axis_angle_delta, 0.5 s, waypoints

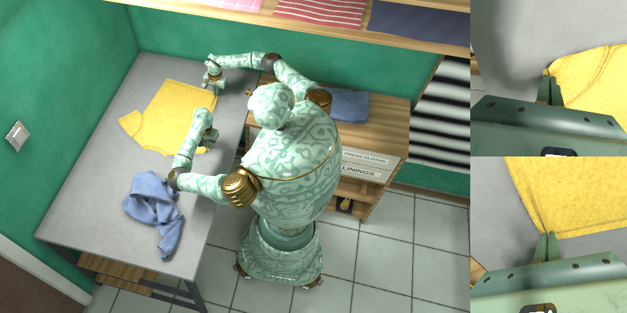R 643 -241 15, 1 1 -100, 95 31 1, 2. L 464 27 14, 0 -1 -100, 95 32 0, 2. Base. Camera -314 700 1501, 36 -40 -84, -77 -64 -2

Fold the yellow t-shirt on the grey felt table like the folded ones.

right position: -0.5 -0.2 0.3; rotation: -0.72 0.70 -0.01 0.3; gripper: 0.0
left position: -0.5 -0.1 0.4; rotation: 0.49 0.85 -0.18 0.2; gripper: 0.0
base: 0.0 0.0 0.0
